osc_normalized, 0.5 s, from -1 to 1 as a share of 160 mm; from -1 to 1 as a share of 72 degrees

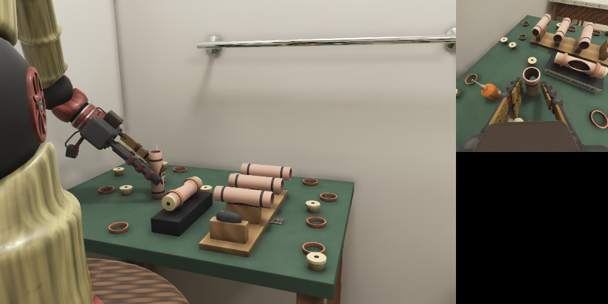R 631 -35 62, 7 -71 -71, -100 -10 0, 44. Camera -233 -183 336, 97 -3 -26, -4 -100 -2

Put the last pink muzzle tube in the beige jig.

[0.000, -0.021, 0.002, 0.000, 0.000, 0.000, 0.68]
